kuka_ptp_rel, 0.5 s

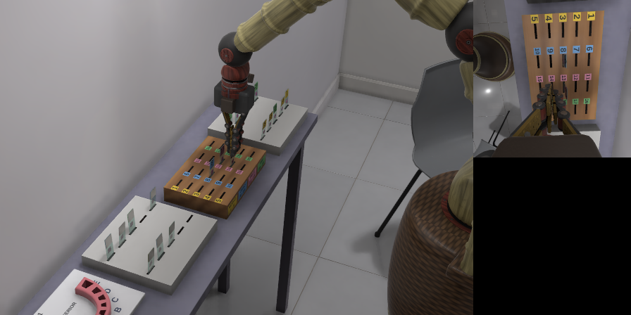R joints -10 28 29 79 0 44 -98, 660 106 101, 0 -1 -100, 95 30 0, 0. Torso joints 282. Base. Camera -284 1226 1083, 52 -63 -57, -76 -65 3

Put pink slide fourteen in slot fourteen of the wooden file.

PTP_REL {A1 -0.04, A2 0.12, A3 0.10, A4 0.00, A5 -0.13, A6 -0.22, A7 0.13}
GRIP(15.0)
